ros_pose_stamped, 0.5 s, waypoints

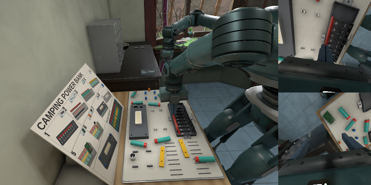R 353 -313 137, 0 0 -100, 35 94 0, 110. L 387 10 67, -5 -1 -100, -100 2 5, 1. Base. Camera 530 539 499, 0 -86 -52, -100 3 -5
right_pose: {position: {x: 0.3531, y: -0.3127, z: 0.1370}, orientation: {x: -0.177, y: -0.984, z: 0.000, w: 0.002}}
right_gripper: {position: 0.1100}
left_pose: {position: {x: 0.3874, y: 0.0104, z: 0.0674}, orientation: {x: 0.701, y: -0.712, z: -0.013, w: 0.022}}
left_gripper: {position: 0.0013}
base: {forward: 0.0000, left: 0.0000, turn_left: 0.000}

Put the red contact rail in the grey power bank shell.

right_pose: {position: {x: 0.3531, y: -0.3128, z: 0.1368}, orientation: {x: -0.177, y: -0.984, z: 0.000, w: 0.002}}
left_pose: {position: {x: 0.3830, y: 0.0115, z: 0.0546}, orientation: {x: 0.702, y: -0.712, z: -0.016, w: 0.025}}
left_gripper: {position: 0.0000}
